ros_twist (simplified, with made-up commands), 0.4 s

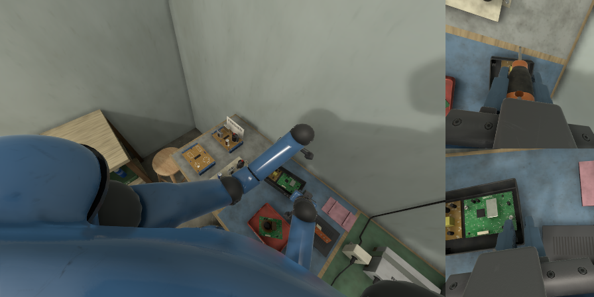R 435 -285 880, 61 -26 -75, -39 -92 0, 17. L 542 -113 1008, 21 12 -97, 89 -43 14, 33. Base. Camera 99 21 1622, 54 17 -83, 30 -95 0

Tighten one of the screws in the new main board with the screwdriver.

right_twist: {linear: {x: 0.000, y: 0.000, z: 0.000}, angular: {x: 0.00, y: 0.00, z: 0.00}}
right_gripper: {position: 0.017}
left_twist: {linear: {x: 0.013, y: -0.206, z: -0.013}, angular: {x: -0.34, y: 0.37, z: 0.97}}
left_gripper: {position: 0.023}
cmd_vel: {linear: {x: 0.000, y: 0.000}, angular: {z: 0.000}}
